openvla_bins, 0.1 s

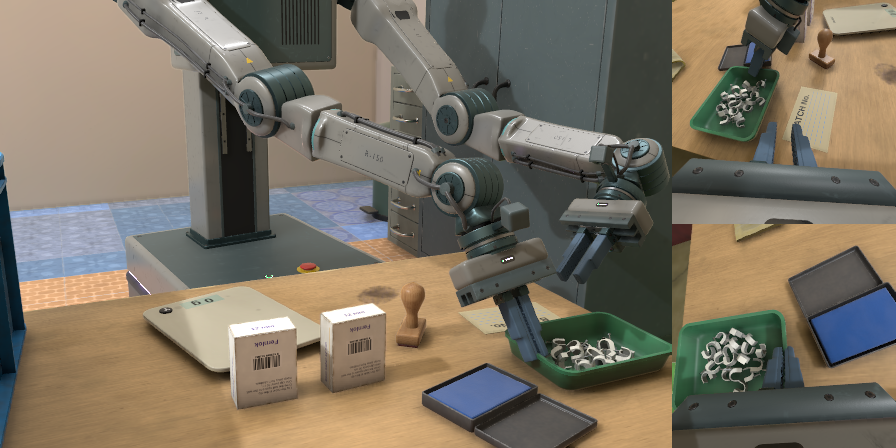R 230 146 803, 33 92 -20, -91 26 -31, 2. L 328 66 949, -60 72 -35, -56 -6 83, 18. Camera 390, 0 -96 -27

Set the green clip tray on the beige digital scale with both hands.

130 127 133 128 117 123 7 128 128 128 128 128 128 42
